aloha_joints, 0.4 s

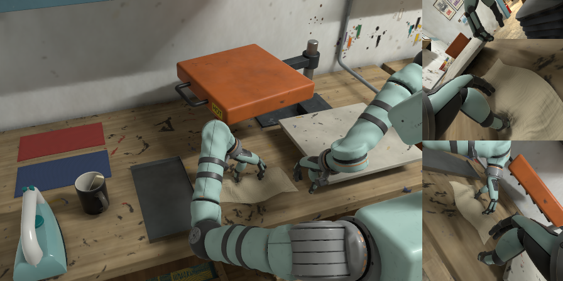R joints 131 27 -100 122 -139 83 -84, 392 73 75, 4 1 -100, 98 21 4, 39, tips 13 13 105, 18 65 105, 3 66 105. L joints 52 38 -13 90 125 -123 -13, 522 180 13, 0 -1 -100, 8 100 -1, 58, tips 13 -3 104, 18 -73 105, 3 -74 105. Torso joints 184. Camera -271 556 832, 75 -24 -61, -32 -95 -1
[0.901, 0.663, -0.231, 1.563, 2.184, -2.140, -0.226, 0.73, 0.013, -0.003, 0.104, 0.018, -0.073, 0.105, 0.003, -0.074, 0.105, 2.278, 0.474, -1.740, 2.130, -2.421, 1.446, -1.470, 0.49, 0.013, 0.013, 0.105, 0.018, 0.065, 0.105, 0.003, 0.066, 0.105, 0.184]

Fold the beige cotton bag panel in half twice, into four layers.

[0.892, 0.641, -0.213, 1.554, 2.175, -2.166, -0.222, 0.46, 0.013, -0.009, 0.104, 0.018, -0.066, 0.105, 0.003, -0.068, 0.105, 2.275, 0.473, -1.741, 2.128, -2.421, 1.444, -1.470, 0.49, 0.013, 0.013, 0.105, 0.018, 0.065, 0.106, 0.003, 0.065, 0.106, 0.185]
